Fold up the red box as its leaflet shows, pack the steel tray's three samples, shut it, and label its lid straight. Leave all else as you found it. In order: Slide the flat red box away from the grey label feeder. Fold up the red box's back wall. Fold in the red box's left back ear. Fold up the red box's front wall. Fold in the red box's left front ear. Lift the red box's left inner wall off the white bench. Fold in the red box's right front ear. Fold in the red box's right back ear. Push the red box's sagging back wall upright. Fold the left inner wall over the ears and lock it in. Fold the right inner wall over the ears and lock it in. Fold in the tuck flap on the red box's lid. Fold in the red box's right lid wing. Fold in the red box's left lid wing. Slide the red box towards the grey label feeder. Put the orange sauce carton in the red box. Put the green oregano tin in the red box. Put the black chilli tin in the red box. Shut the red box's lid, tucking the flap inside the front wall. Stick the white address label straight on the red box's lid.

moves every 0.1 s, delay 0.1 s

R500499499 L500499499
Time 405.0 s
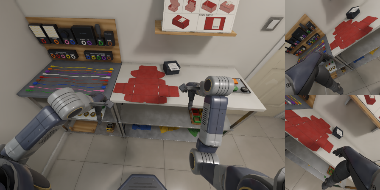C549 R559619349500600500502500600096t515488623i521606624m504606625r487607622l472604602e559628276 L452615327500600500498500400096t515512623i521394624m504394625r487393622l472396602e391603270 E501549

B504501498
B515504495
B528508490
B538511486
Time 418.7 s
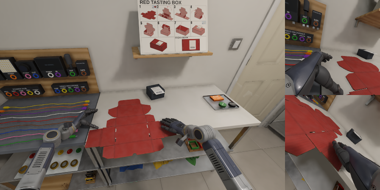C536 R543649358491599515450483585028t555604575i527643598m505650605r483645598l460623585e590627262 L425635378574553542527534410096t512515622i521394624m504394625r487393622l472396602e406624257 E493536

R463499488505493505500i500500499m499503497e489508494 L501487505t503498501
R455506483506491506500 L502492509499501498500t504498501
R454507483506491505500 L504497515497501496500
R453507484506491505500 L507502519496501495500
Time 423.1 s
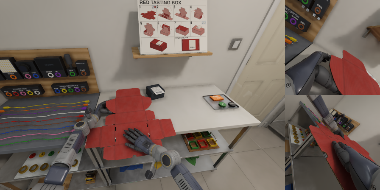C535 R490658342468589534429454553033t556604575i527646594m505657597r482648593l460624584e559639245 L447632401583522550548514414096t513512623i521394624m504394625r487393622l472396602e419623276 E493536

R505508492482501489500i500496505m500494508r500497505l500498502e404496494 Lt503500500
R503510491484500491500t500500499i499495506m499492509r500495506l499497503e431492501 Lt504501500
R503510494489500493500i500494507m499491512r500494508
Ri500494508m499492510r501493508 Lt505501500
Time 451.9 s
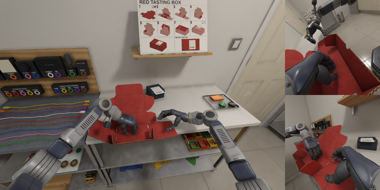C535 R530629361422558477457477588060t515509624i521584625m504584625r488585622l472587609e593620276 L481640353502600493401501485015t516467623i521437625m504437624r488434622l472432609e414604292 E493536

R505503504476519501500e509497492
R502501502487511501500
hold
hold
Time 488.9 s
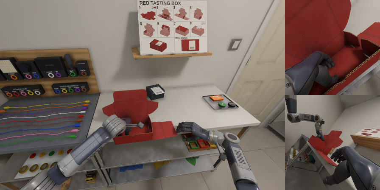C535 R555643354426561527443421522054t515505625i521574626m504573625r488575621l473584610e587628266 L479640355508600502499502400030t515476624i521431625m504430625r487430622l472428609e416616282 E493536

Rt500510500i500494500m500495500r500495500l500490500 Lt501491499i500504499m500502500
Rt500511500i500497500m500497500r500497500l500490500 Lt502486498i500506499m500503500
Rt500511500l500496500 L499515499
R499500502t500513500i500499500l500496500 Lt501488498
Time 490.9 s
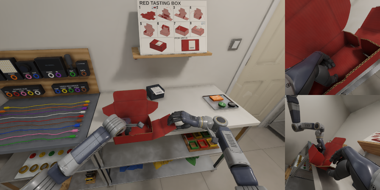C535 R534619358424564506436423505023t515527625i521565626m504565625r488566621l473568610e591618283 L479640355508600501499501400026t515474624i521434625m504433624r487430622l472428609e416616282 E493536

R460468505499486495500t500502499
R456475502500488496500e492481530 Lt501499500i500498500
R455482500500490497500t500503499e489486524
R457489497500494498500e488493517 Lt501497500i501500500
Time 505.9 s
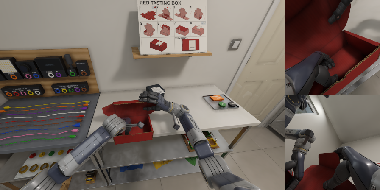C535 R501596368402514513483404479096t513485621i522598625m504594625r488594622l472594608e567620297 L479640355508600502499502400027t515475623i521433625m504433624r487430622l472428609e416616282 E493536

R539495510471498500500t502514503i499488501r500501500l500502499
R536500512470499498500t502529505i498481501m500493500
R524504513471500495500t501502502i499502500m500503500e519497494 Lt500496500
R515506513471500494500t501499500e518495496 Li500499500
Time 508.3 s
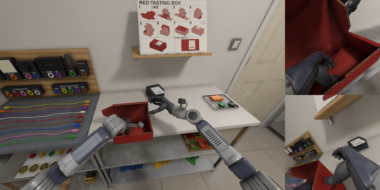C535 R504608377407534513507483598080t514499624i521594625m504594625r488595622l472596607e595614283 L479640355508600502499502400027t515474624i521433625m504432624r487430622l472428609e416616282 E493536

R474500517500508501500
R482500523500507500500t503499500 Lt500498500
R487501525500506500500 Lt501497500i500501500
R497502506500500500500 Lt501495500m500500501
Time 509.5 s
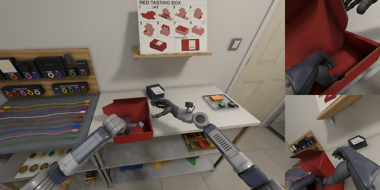C535 R515607368406533502497483598080t516499625i521594625m504594625r488595622l472596607e599615275 L479640355508600502499502400027t515475623i521432625m504433624r487430622l472428609e416616282 E493536

Lt501497500i500501500m500499501
Lt501494500i500502500m500500501
R499501501 Lt501493500
hold
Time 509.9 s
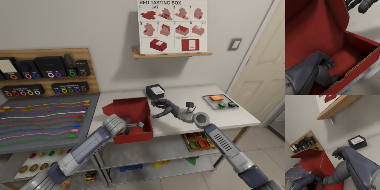C535 R515607368406533502496483599080t516499625i521594625m504594625r488595622l472596607e599615275 L479640355508600502499502400026t515474624i521434625m504433624r487430622l472428609e416616282 E493536

R498501501 Lt501495500
Lt500497500i500499500m500499501
Lt500498500
Lt500499500i500498500
hold
R501501496501500497500t499504499i500492500m500494500r500494500l500495502 L499511499m500498501
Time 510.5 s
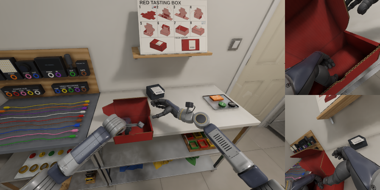C535 R514607368406533502496483599080t516499625i521594625m504594625r488595622l472596607e599615275 L479640355508600502499502400027t515475623i521432625m504433624r487430622l472428609e416616282 E493536

R504501481501498487500t499510499i500486500m500488500r500488500l500489503e522478494 L499498499t500501501i500497500m500497501r500499500l500498500
R506502467501497478500t499510499i500486500m500488500r500488500l500489502e535462491 L499483500t500504501i500495500m500494501r500497500l500496500
R508502460502497475500t500512500i500487500m500488500r500488500l500488501e533458490 L500468499t500506501i500494501m500494501r500496500l500495500
R507502458502496474500t500512500i500488500m500488500r500488500l500489500 L501461492t500505500i500496500
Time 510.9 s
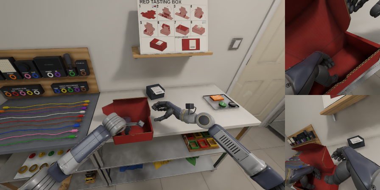C536 R517609357416554500490483598058t515509624i521581625m504583625r488583622l473585609e611602270 L479635354507600501500501400033t515477624i521429625m504429625r487428622l473425609e416613284 E493536

R502503461501496474500t500511500i500490500m500488500r500488500l500489500 L501460481503500498500i500498500m500498500r500498500e496488508
R492505468501496475500t500510500i500496500m500495500r500495500l500496500 L497462474504500496500
R475506481502497476500t500499500i500501500m499500500r500496500l500496500 L485468474504499492500
R460506493503498477500t501506499i500496499m500498499 L471477479503499488500
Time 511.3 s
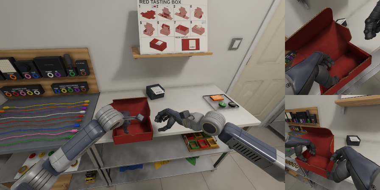C535 R517612343443582498479487597034t515521624i521570625m504571625r488572622l473574609e615587278 L478618346512599506500506400039t515480624i521426625m504426625r487425622l473423609e412611284 E493536

R450505500504499478500t500503500i500498500m500498500 L455488488503500483500
R448504505505500479500t501508499i500497500m500498500e445477574 L446494493503500479500e482529440
R454503516504500482500t500498501i500502501m500500501e442475561 L444495492503500478500e492527440
R464507524503500485500t500503500i500499500m500499500e447481543 L447494492504500478500e502523449
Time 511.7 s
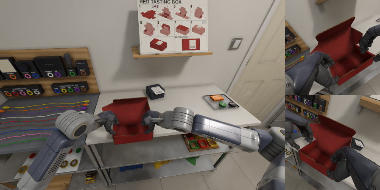C536 R498615344472596503473489596028t516526624i521568625m504570625r488570622l473572609e594577308 L460613341538592510503510401040t515480624i521426625m504426625r487425622l473423609e406623260 E493536

R480521524501500489500t499498501i500501500e464495524 L451495497504500478500
R492536519498500492500e478508511 L458496506503500478500
R498545514496500493500t500499500e483514506 L472497523503499479500
R500545509496500494500e487516503 L484498539504499479500
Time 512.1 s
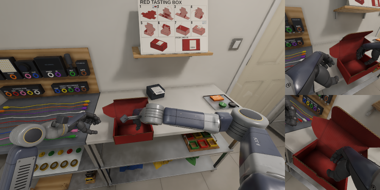C535 R490627354489599503472494596030t515524625i521569625m504569625r488570622l473572609e581578316 L440610343567573516508514401040t515480624i521426625m504426625r487425622l473423609e408628250 E493536

R500533503e493514500 L492499547504499479500
R500521499e497509499 L496499549504499479500
R501517498 L497499549505499478500
R501514498 L497499542504498481500
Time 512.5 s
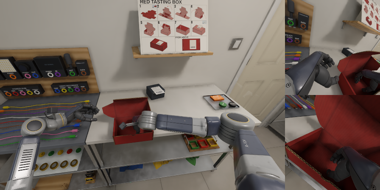C536 R490640356492600500472498596030t515524624i521569625m504569625r488570622l473572609e579582315 L437608367588542520514517403040t515480624i521426625m504426625r487425622l473423609e408624261 E493536

R502514498 L500500524502498490500
Rt500503500i500499500
Rt501507499i500497499m500498500 L501501502
Rt501513498i500494499m500496500 L501501501500500500500
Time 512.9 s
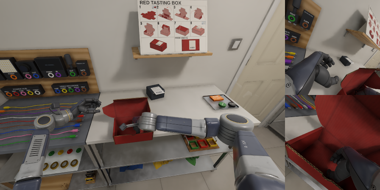C535 R490640357492600500472498596030t515525623i521569625m504570625r488570622l473572609e579583316 L436608373591534523517518403040t515480624i521426625m504426625r487425622l473423609e409623265 E493536

Rt501514498i500494499
hold
Rt501511498i500499500
Rt501507499i500501500m500499500
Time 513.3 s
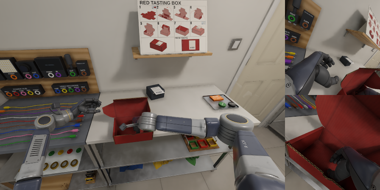C535 R490640356492600500471498596023t515527623i521563624m504567624r488570622l473572609e579583317 L436608374592533523517518403040t515480624i521426625m504426625r487425622l473423609e409623266 E493536

Rt501504500i500503501m500500501 L500500502
Rt501503500i500503501m500501501 L501500503
Rt501501500i500503501
Rt501501500i500502500
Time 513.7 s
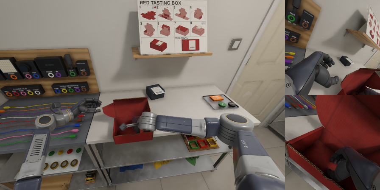C535 R490640357492600500471498596025t515526623i521566625m504566624r488570622l473572609e579583316 L437608374592533523517518403040t515480624i521426625m504426625r487425622l473423609e409623266 E493536

Rt501500501m500502501
Ri500502500
Rt501502501i500501501 L498500509t500508500i500492500m500492500r500492500l500493500
L494501527t500516500i500484500m500484500r500486500l500485499
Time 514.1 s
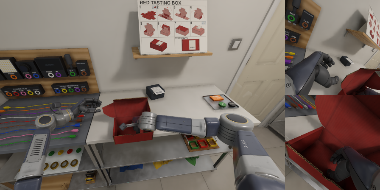C535 R490640357492600500471498596026t515526624i521568625m504566624r488570622l473572609e579583317 L436607377592533523517518403047t515484624i521422625m504422625r487421622l472419609e409622268 E493536

Ri500499500 L503501533t500519500i500481500m500483500r500484501l500483498
L528501521m500487500r500487500
Rt501501501i501500500 L537500498e508509494
Rt501500500 L521500471500498500500
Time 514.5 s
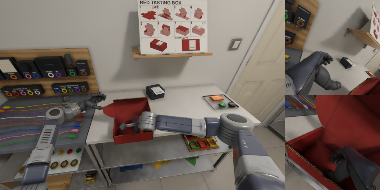C535 R490640356492600499471499596026t515526624i521567625m504566624r488570622l473572609e579582316 L445608383592534522517518403079t515500624i521406625m504406625r487407622l473406607e411620273 E493536

Ri500501500 L510501458500496500500
L520501462499495500500
Rm500503501 L534500478499493500500
Rt501503500m500503501 L542500500500490500500t503504500
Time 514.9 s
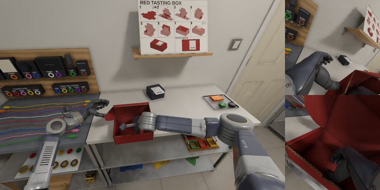C535 R490640357493600500472498596027t514525623i521567625m504566624r488570622l473572609e579583316 L455608369588534532528517406077t512498624i521406625m504406625r487406622l473406607e417630258 E493536

Rt501505500i500499500m500502501 L538500516500489500500t504505500
Rt501506500i500498500m500501501 L526500523500490500500t504504500
Rt501507500i500497500 L514500526500492500500t503502500
L507501528500494499500
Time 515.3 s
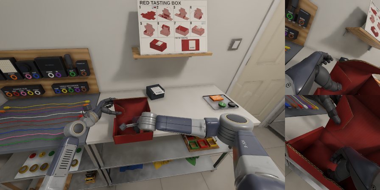C535 R490640357492600500471498596025t515526623i521566625m504567624r488570622l473572609e579583316 L465607379583534544540517410083t515504624i521406625m504406625r487406622l473406607e421631263 E493536

Rt501504500i500500499 L503501514500498499500t502498500
Rt501503500i500501500m500501501 L499501485500504500500e495503489
Rt501501500i500502500 L493501466500508501500t501496501
Ri500502501 L485501464500510500500t500496501
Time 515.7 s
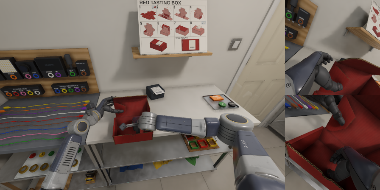C535 R490640356492600500471498596025t515526623i521566625m504567624r488570622l473572609e579583316 L464608374585534540536517408082t517503624i521406625m504406625r487406622l473406607e420631260 E493536

Rt500500501 L479501468500510500500t499497501
Ri500501500 L474501472500508500500t498499500
L477500479500506500500
Ri500501500 L488500490500504500500
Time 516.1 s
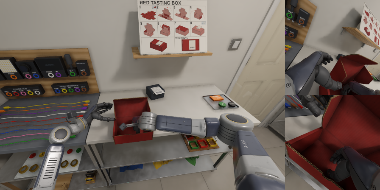C535 R490640357492600500471498596026t515526624i521568625m504567624r488570622l473572609e579583316 L454608361589533530525518405079t516500625i521406625m504406625r487406622l473406607e419633252 E493536

Rm500502501 L497500498
hold
hold
hold
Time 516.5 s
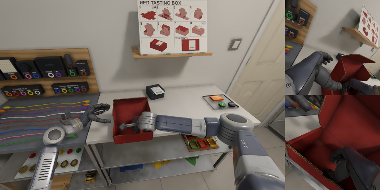C535 R490640357492600500471498596026t515526624i521568625m504567624r488570622l473572609e579583316 L453607360590533528524518404080t515500625i521406625m504406625r487406622l473406607e419633252 E493536

R502499500 L479502494499500507500
R502484500t500499501i500501500m500503501 L459503486498500514500
R500470501t500497500i500503500m500503500r500502500l500502500e501484503 L451502482498500516500
R500463498t500496500i500504500m500504500r500503500l500503500e500479504 L452501479499500516500
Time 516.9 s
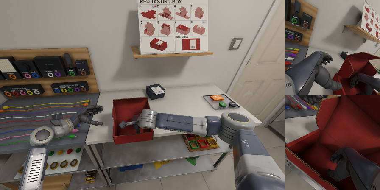C536 R490631356493600500472498596030t515525624i521570625m504570625r488571622l473573609e580579315 L436609353582551527520519404080t515500625i521406625m504406625r487406622l473406607e414631249 E493536

R501465493t500496500e500482503 L453501479499500516500e478489494
R502470488500500499500e500484502 L454502481498501516500e477487494
R503478479500500497500e499485502 L454503483498501516500e479487495
R504485470500500495500 L453503483498500515500
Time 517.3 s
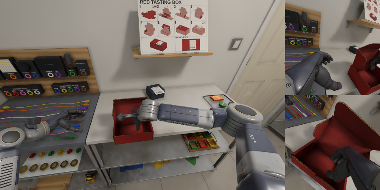C536 R491621351495600500472498596036t515522624i521572625m504572625r488573622l473575609e580571317 L417611346569568526515521403080t515500625i521406625m504406625r487406622l473406607e405627247 E493536

R505494470500500496500 L453503482498500515500
R504502477500500497500 L454503482498500516500
R503513488 L455503482498500516500
R501522497e498509500 L455503482498501516500e482486491
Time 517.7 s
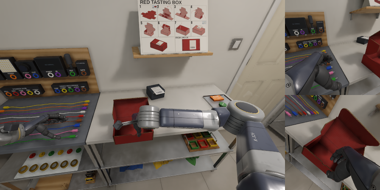C535 R493621341500600500472500596036t515522624i521572625m504572625r488573622l473575609e580571317 L395613339551583524511521403080t515500625i521406625m504406625r487406622l473406607e398622244 E493536

R501525501e499510499 L455503482498501516500
R500522500e499511499 L458503483498500515500
R501513499 L475502489499500509500
R501504499 L493500496500500503500
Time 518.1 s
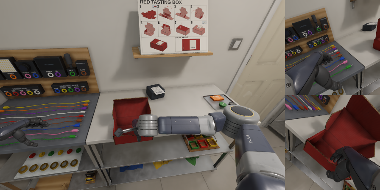C536 R493630342500600500472500596036t515522624i521572625m504572625r488573622l473575609e580575317 L378615332534592521506520402080t515500625i521406625m504406625r487406622l473406607e392617240 E493536

hold
hold
hold
hold
R502499498
